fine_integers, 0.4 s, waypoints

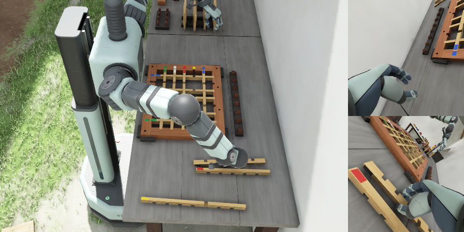R 464 -280 12, 0 2 -100, -8 100 2, 15, tips 13 25 104, 20 53 105, 5 53 105, -8 34 50. L 427 401 152, 1 0 -100, -91 42 0, 26, tips 12 -20 105, 20 -59 106, 5 -58 106, -8 -34 55. Base. Camera 292 -1046 1160, -2 65 -76, 100 4 1
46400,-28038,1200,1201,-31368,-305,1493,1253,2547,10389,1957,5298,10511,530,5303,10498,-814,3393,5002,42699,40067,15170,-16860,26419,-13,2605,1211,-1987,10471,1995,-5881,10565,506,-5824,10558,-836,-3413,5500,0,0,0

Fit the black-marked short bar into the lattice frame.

46400,-28038,1800,1182,-31348,-329,33,1355,3764,10093,1873,4592,10333,531,4693,10286,-814,3493,4802,42692,40109,15154,-16734,26498,-17,2623,1224,-1961,10474,1992,-5807,10564,504,-5900,10583,-834,-3413,5510,48,-30,-1
